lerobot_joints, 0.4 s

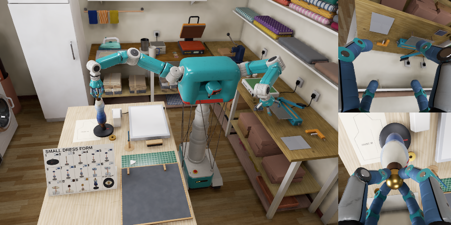R joints 62 125 -87 57 122 -88 -90, 131 -812 318, 1 0 -100, 82 57 1, 18, tips 0 -16 122, 16 0 122, 0 15 122, -15 0 122. L joints 121 40 -110 75 -66 114 -71, 473 261 375, -23 59 -77, -48 -76 -44, 84, tips 0 48 123, 49 0 123, 0 -49 123, -49 0 123. Torso joints 458. Base. Camera 1617 -613 1257, -79 16 -60, 17 98 4
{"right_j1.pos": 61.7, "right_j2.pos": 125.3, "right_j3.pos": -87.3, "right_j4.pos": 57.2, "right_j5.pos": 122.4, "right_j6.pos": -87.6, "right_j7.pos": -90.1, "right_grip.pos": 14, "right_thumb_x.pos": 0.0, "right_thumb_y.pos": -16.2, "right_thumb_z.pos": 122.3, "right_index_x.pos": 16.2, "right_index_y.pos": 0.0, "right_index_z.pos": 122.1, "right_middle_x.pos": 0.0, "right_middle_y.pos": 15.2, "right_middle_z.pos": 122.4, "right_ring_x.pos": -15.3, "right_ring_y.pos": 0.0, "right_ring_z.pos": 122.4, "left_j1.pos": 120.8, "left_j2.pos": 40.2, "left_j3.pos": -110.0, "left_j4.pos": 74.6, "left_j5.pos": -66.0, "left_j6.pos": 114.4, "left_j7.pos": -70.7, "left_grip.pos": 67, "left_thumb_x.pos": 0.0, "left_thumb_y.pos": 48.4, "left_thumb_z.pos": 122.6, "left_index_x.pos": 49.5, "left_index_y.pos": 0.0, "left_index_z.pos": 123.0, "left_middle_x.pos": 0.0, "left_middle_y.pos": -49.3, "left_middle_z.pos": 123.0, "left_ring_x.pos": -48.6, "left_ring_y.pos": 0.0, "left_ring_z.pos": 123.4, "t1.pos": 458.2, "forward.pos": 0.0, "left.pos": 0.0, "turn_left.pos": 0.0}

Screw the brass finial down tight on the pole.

{"right_j1.pos": 57.3, "right_j2.pos": 125.1, "right_j3.pos": -85.6, "right_j4.pos": 57.0, "right_j5.pos": 124.8, "right_j6.pos": -86.6, "right_j7.pos": -46.6, "right_grip.pos": 2, "right_thumb_x.pos": 0.0, "right_thumb_y.pos": 14.2, "right_thumb_z.pos": 98.9, "right_index_x.pos": -23.4, "right_index_y.pos": 0.0, "right_index_z.pos": 86.1, "right_middle_x.pos": 0.0, "right_middle_y.pos": -24.8, "right_middle_z.pos": 84.9, "right_ring_x.pos": 25.3, "right_ring_y.pos": 0.0, "right_ring_z.pos": 84.9, "left_j1.pos": 120.8, "left_j2.pos": 40.2, "left_j3.pos": -110.0, "left_j4.pos": 74.5, "left_j5.pos": -66.0, "left_j6.pos": 114.4, "left_j7.pos": -70.7, "left_grip.pos": 67, "left_thumb_x.pos": 0.0, "left_thumb_y.pos": 48.4, "left_thumb_z.pos": 122.6, "left_index_x.pos": 49.6, "left_index_y.pos": 0.0, "left_index_z.pos": 123.0, "left_middle_x.pos": 0.0, "left_middle_y.pos": -49.6, "left_middle_z.pos": 123.0, "left_ring_x.pos": -48.7, "left_ring_y.pos": 0.0, "left_ring_z.pos": 123.2, "t1.pos": 458.1, "forward.pos": 0.0, "left.pos": 0.0, "turn_left.pos": 0.0}
